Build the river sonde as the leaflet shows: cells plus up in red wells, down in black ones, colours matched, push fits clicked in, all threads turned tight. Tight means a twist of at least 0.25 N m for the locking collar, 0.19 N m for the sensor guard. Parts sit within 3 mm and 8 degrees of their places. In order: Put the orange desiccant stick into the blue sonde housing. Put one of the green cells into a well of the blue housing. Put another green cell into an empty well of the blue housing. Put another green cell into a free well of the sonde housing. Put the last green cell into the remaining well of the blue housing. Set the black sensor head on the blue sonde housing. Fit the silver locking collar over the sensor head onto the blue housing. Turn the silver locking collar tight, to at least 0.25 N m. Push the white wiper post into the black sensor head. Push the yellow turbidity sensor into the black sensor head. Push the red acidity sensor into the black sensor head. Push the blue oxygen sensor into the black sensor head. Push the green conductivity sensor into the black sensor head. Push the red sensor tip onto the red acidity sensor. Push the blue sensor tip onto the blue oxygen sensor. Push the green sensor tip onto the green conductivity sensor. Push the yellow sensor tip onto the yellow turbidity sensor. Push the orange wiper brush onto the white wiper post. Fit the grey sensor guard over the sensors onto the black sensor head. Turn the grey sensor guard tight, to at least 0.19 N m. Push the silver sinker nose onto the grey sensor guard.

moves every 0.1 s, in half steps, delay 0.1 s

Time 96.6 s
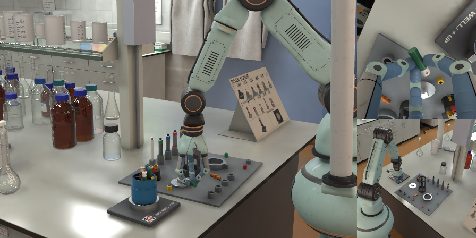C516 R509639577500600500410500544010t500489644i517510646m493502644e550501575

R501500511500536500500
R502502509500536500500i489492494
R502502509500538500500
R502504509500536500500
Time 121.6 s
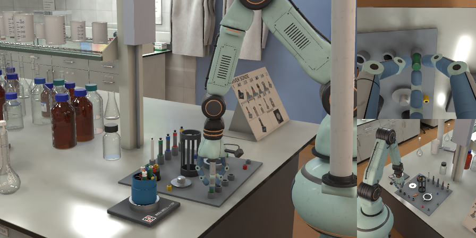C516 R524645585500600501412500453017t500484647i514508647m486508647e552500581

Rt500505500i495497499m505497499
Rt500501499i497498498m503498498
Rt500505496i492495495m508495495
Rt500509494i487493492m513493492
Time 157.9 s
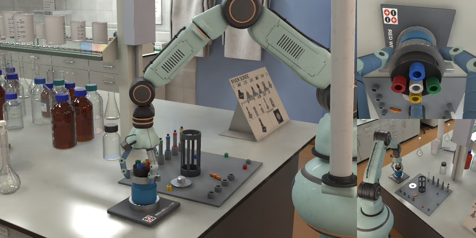C516 R472630565499600500456499590074t500456646i538523646m461523647e539512567

R502500501501606502500
R502500501501606502500
R502500501502606501500
R500500500500606500500
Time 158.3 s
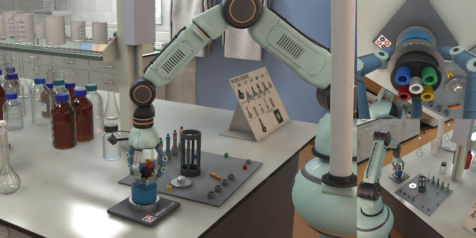C516 R472630565499600501535500594074t500455646i539522646m461523647e539512567

R501500498499606502500
R502500499501608502500
R501500498502598501500
R500500500501562498500
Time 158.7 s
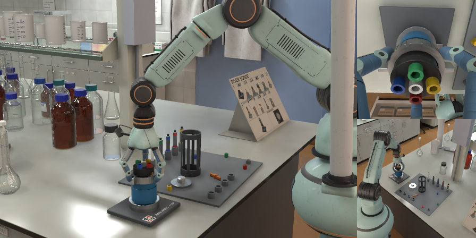C516 R473630565498600501591501541074t500455646i539522646m461522646e540512567

hold
R501498498502504501500
hold
hold
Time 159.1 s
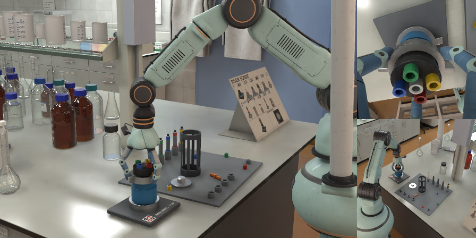C516 R473630565499600501597501523074t500455646i539522646m461522646e539512567

R500496500t500512498i485491497m514490497
R500490500t500504499i495497499m505496499
R500472500t500499500i501501500m499501500
R500454500500492500500t500497500i503502500m497502500
R500462500500454500500t500495500i504502500m496503500
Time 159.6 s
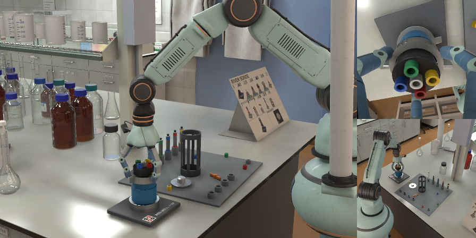C516 R472626565499600501597501524077t500454646i540523647m460523647e540511567

R502488501501416498500t500494500i505503500m495503500
R500500500501398498500
R498502499501394498500
R500500500501392498500
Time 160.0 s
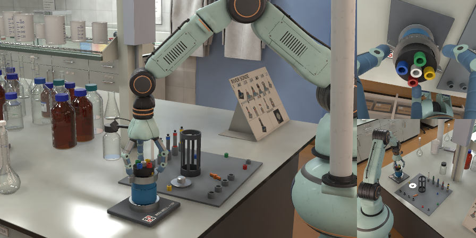C516 R473623565499600501565500576087t500448646i545526647m455526647e542508567

R502500501501394498500
R500500500501394498500
R500500500501394498500
R500500500501392498500
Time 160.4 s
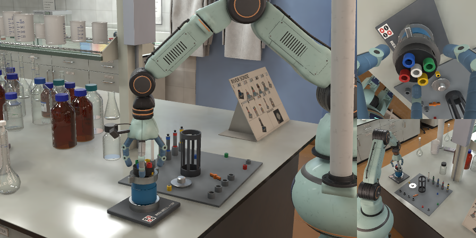C516 R473623565499600501490499600088t500448646i545526647m455526647e542509567

R500500500498392499500
R500500500499394498500
R500500500501392498500
R500502500500394500500
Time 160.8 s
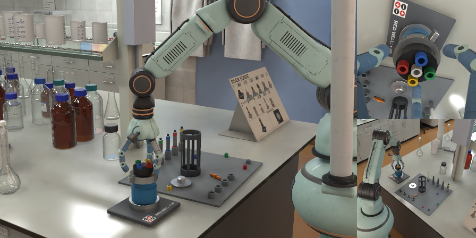C516 R473623565499600501421499561088t500448646i545526647m455526647e542509567

R500500500500394500500
R500500500501396498500
R500500500501394498500
R500500500501392498500
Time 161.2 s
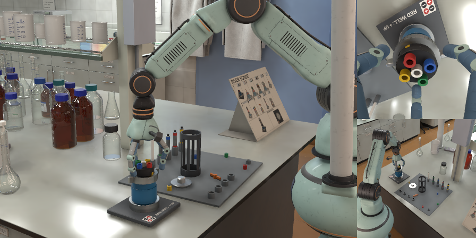C516 R473623565499600501401499486088t500448646i545526647m455526647e542508567

R500500500501392498500
R500500500501394498500
R500500500500394500500
R500500500500394500500
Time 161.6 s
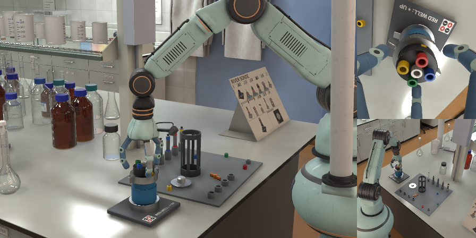C516 R473623565499600501442501419088t500448646i545526647m455526647e542509567

R500500500501394498500
R500500500501392498500
R500500500501392498500
R500500500500392500500
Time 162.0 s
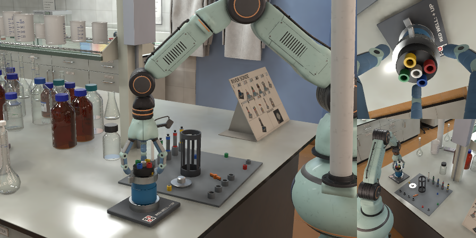C516 R473623565499600501517501402088t500448646i545526647m455526647e542509567

R500500500500400500500
R500500500500438500500
R500500500
hold
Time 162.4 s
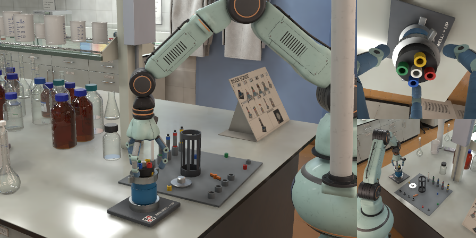C516 R473623565499600501569501427088t500448646i545526647m455526647e542508567

R500500500500500500500
hold
hold
R500526500
R500546500t500505500i496498500m504497500
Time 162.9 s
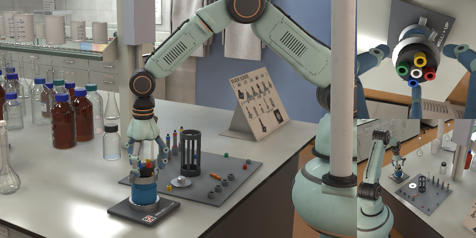C516 R473624565499600501569501428088t500448646i545526647m455526647e542509567

R500536500
R500512500t500505500i496498500m504497500
Rt500505500i496497500m504498500
Rt500505500i496497500m504498500
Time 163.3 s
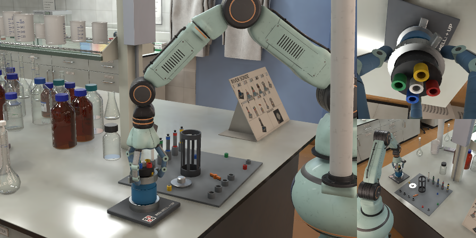C516 R473630565499600501569501428079t500453646i541524647m459523647e539512567

Rt500499500i496497500m504498500
Rt500503500
Rt500510499i488493498m512493498
Rt500517497i481490495m519489495
Rt500518496i479489494m520488494
R500500500500508500500
R500500500500544500500t500516497i480488495
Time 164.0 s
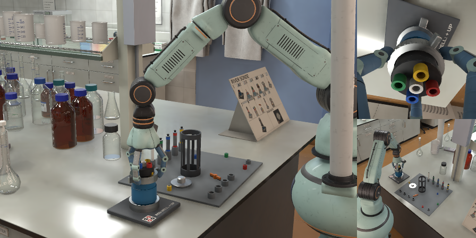C516 R473630565499600501569501428074t500455646i539522646m461522646e539512567

R500500500500584500500
R500500500500604500500
R500500500499608502500
R502500501499606502500
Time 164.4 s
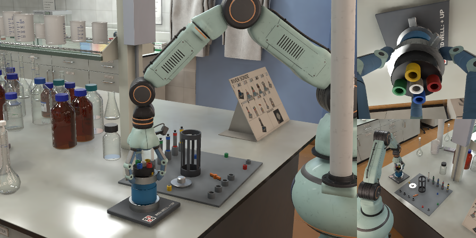C516 R473630565499600501523501403074t500455646i539522646m461522646e539512567

R502500501500608500500
R500500500500606500500
R500500500499606502500
R502500501499606502500
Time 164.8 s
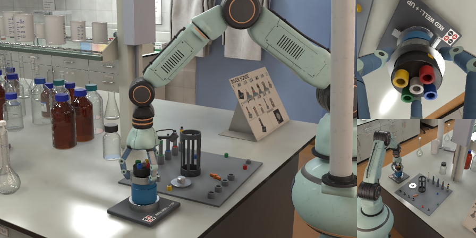C516 R472630565500600501446501416074t500455646i538522646m461522646e539512567

R502500501499608502500
R502500501499608502500
R502500501500606500500
R500500500500606500500
